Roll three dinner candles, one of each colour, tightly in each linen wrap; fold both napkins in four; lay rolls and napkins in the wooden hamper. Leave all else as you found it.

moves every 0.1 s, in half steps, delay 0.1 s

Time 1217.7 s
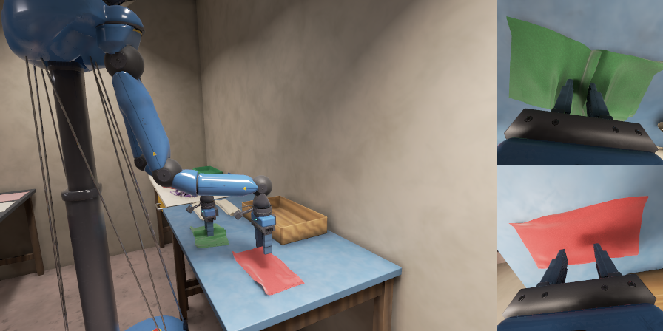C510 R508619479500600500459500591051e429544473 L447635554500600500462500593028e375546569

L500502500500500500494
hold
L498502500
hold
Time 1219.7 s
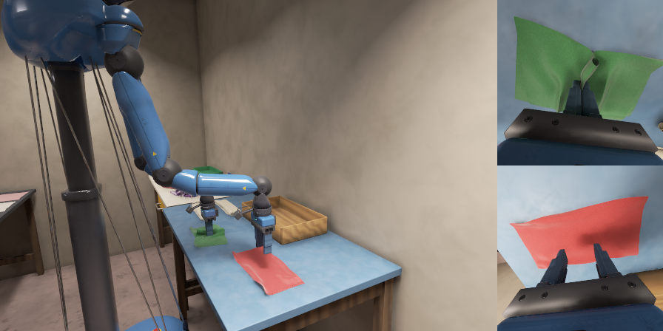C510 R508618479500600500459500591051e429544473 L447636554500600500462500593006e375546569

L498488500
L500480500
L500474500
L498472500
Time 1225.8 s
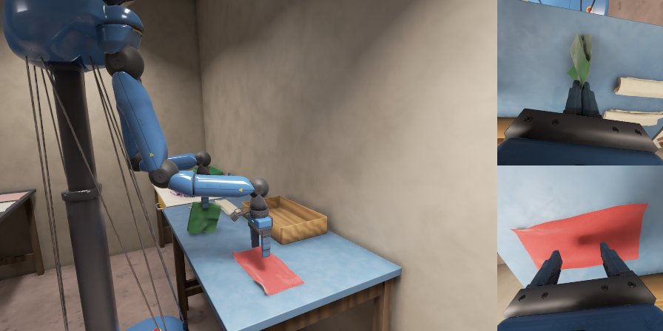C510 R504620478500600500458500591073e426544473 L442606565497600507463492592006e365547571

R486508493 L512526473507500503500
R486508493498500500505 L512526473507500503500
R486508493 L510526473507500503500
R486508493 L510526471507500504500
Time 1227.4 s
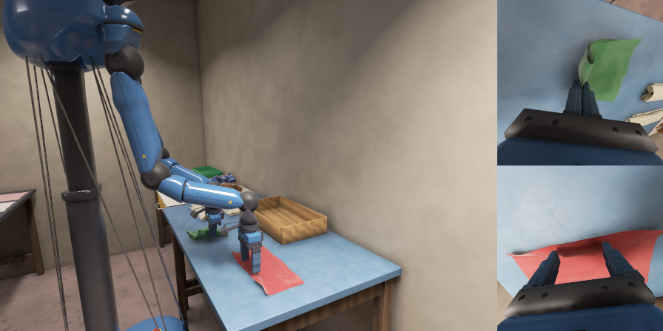C510 R495631473500600499458501591081e420546472 L452630540487594532465466587006e396539555

R500514500 L507512484504500501500
R500510500 L504508491
R500504500500500500497
hold
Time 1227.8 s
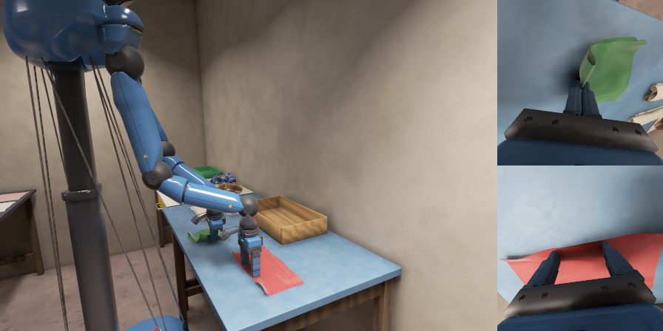C510 R495635473500600499458501591081e421545472 L454633537486593535465462586006e404534549

hold
R500498502500500500509
hold
hold
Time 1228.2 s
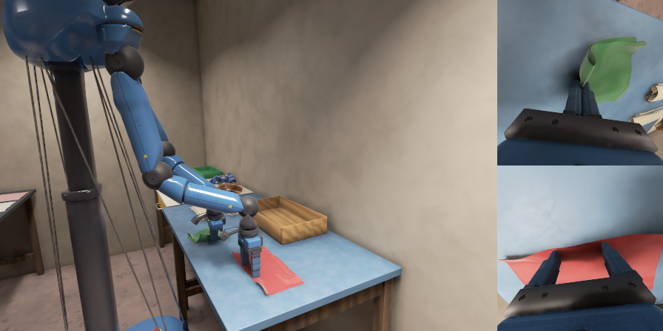C510 R495635473500600499458501591078e421545472 L454633537486593535465462586006e404534549

hold
R500500498
R500504498
R500506500
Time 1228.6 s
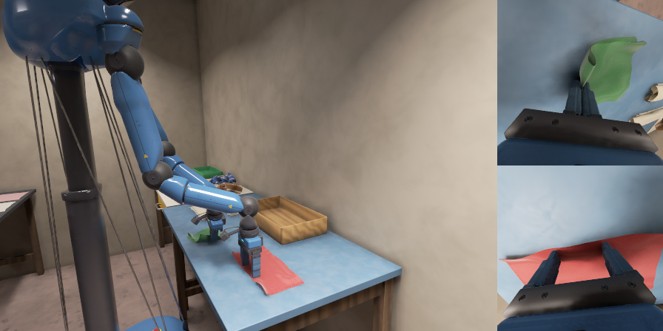C510 R495635473500600499458501591080e421545472 L454633537486593535465462586006e404534549

R500508500
R498510500
hold
R498508500500500500494
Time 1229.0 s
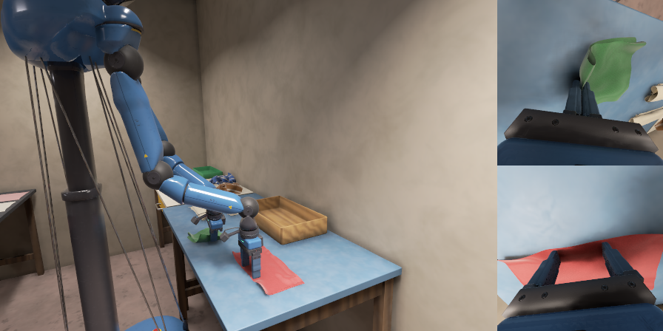C510 R495636473500600500458500591080e422545472 L454633537486593535465462586006e404534549

hold
hold
R498508500499500502497
hold
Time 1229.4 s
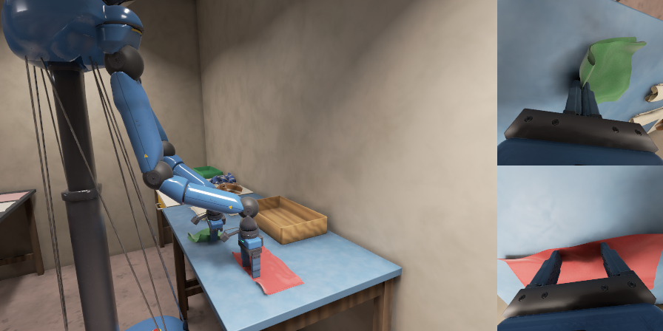C510 R495636473500600500458500591071e422545472 L454633537486593535465462586006e404534549

R498508499500500500500
R498508499500500500494
hold
R498508500500502500497
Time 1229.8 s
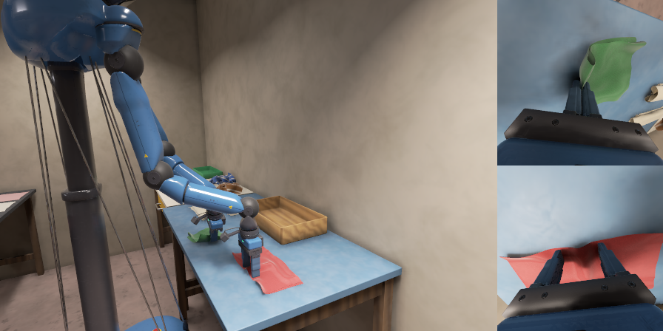C510 R495636473500600500458500591065e422545472 L454633537486593535465462586006e404534549

hold
R496508501500500500494
hold
R498508499499500502496
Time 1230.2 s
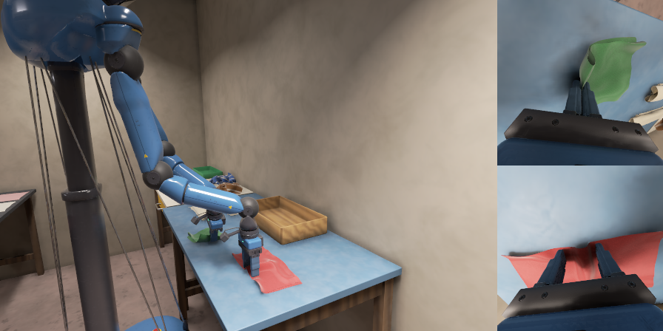C510 R496636473501600500458500591057e422545472 L454633537486593535465462586006e404534549

hold
R496508499500500500494
R496508499500500500500
R496508499499500502497
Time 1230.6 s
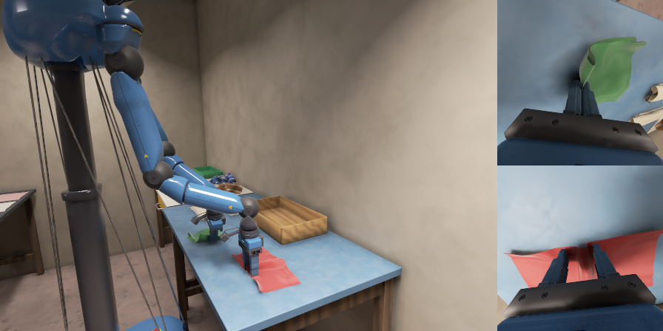C510 R496636473501600500458500591047e422545472 L454633537486593535465462586006e404534549

hold
R496510501500500500494
hold
R496510499500500502496
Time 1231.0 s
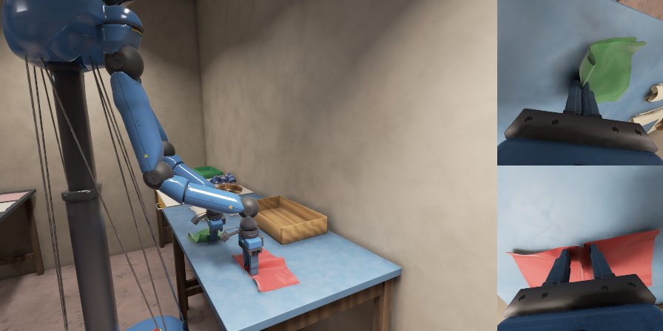C510 R496636473500600500458500591039e422545472 L454633537486593535465462586006e404534549

hold
R498510499498500500494
hold
R496510499500500502497
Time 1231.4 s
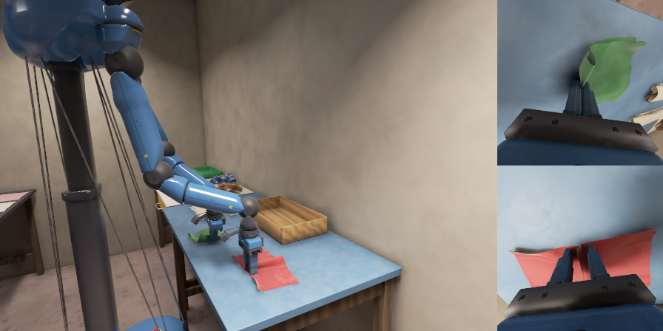C510 R496636473500600500458501591030e422545472 L454633537486593535465463586006e404534549

hold
R496510499500500502494
hold
R496510501500500500495
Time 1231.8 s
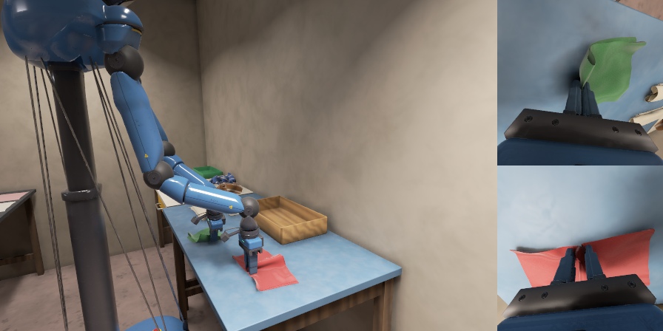C510 R496636473500600500458500591022e423545472 L454633537486593535465462586006e404534549

hold
R494508501500500502494
hold
R496510499500500502496
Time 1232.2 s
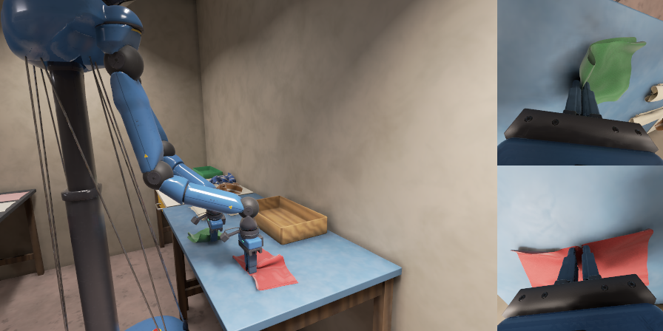C510 R496636473500600500458500591014e422545472 L454633537486593535465462586006e404534549

hold
R496510499500500500496
R496510499498500500504
hold
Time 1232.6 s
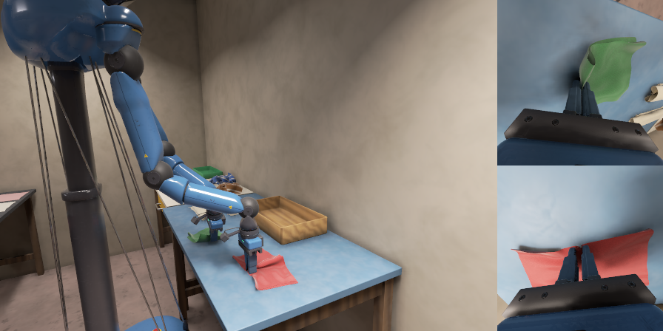C510 R496636473501600500458500591012e422545472 L454633537486593535465462586006e404534549

R496508501500500502500
hold
R496510499
hold
hold
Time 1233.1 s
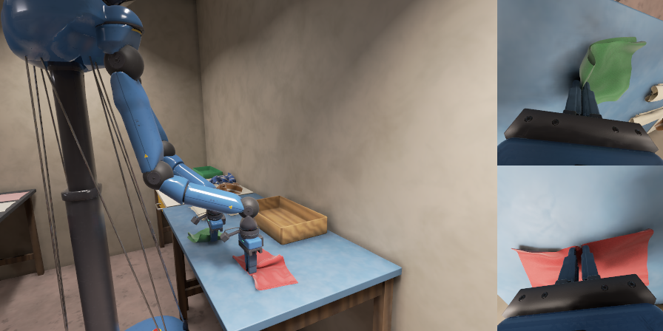C510 R496636473500600500458500591012e422545472 L454633537486593535465462586006e404534549

R498504500
R496504501500500502510
R496504499500502502509
R496500499500502500523
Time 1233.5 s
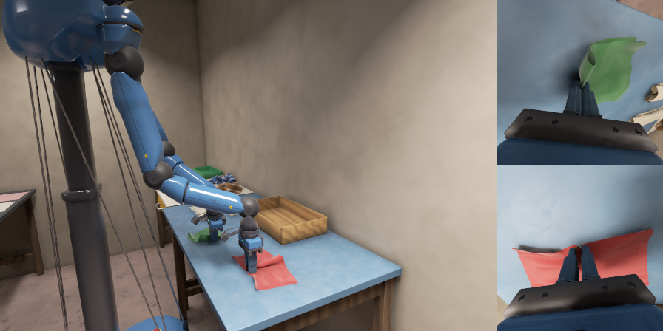C510 R496636473500600500458500591012e422545472 L454633537486593535465462586006e404535549

R496496501
R496494501500500500524
R498494500
R500496500
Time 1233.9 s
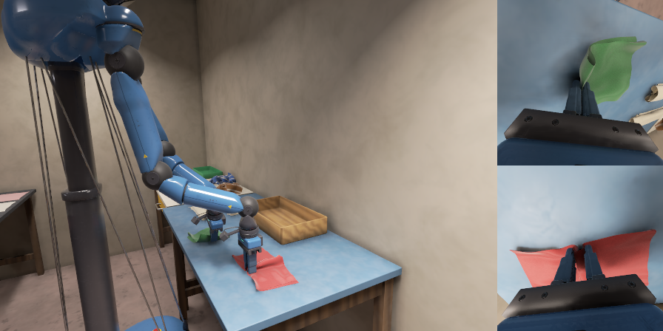C510 R495635473500600500458500591027e421546472 L454633537486593535465462586006e404535549

hold
hold
hold
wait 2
R504498501
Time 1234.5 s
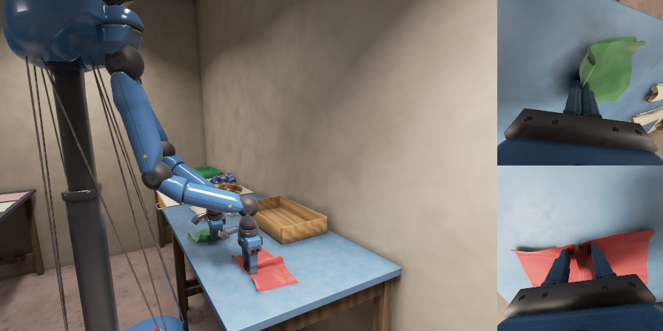C510 R495634473500600500458500591042e421546472 L454633537486593535465462586006e404535549

R509494504
R516492509500498502500
R521492510500498502497
R523496511
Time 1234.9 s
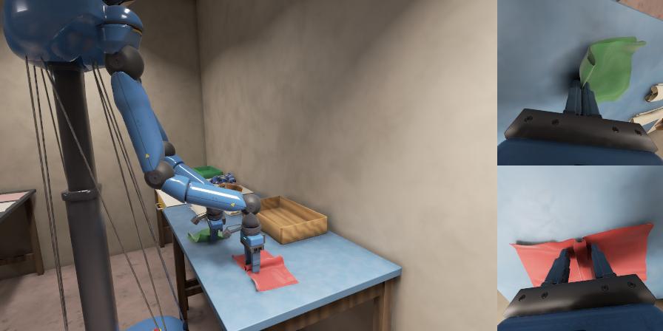C510 R498633474499600500458500591042e423545472 L454633537486593535465462586006e404535549

R526498513
R526500513
R526500513
R524504513
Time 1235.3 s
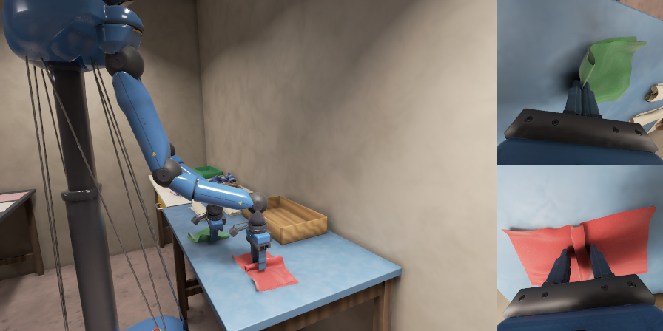C510 R503633477499600500457499590039e429544473 L454633537486593535465462586006e404535549

R521506511
R516508507
R507508504
hold
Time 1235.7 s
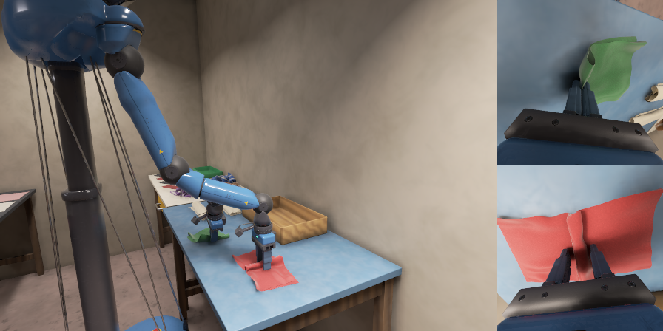C510 R507635479499600500458499591039e435542474 L454633537486593535465462586006e404535549

R500500500
hold
R500500500
hold
R500502500
R500504500
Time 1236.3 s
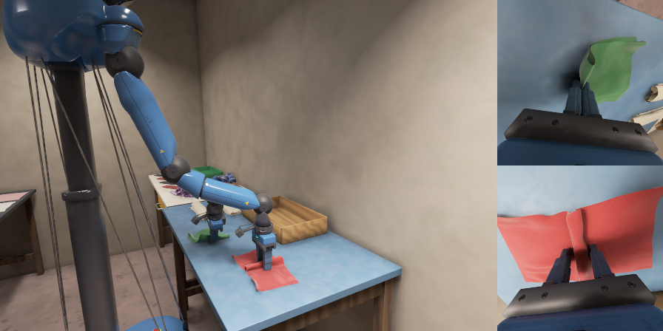C510 R508635479499600500458499591039e436541474 L454633537486593535465462586006e404534549

R500506500
R500506500500500500494
R498506500
hold
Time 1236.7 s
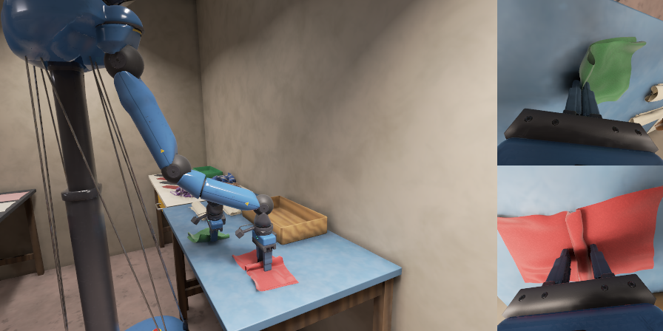C510 R508636479499600500458500591038e437541474 L454633537486593535465462586006e404534549

R498506500500500500500
R498506500500500500497
hold
R498506499500500500494
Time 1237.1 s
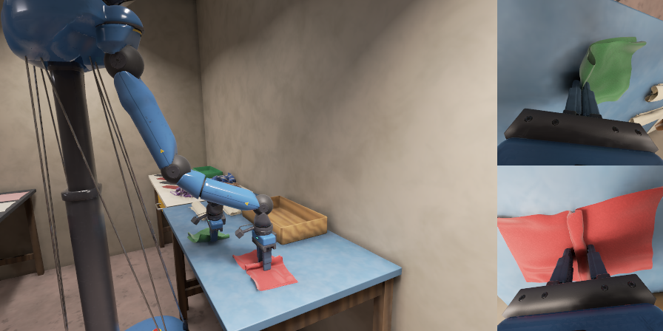C510 R508636479500600500458500591030e437541474 L454633537486593535465462586006e404534549

hold
R498506499500500502497
hold
R498506500500500500494
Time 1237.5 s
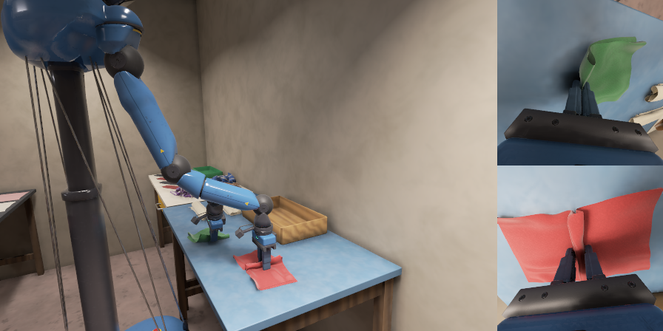C510 R508636479500600500457500591022e437541474 L454633537486593535465462586006e404534549

hold
R498504500500500500497
L500500500
R498506499500500502495
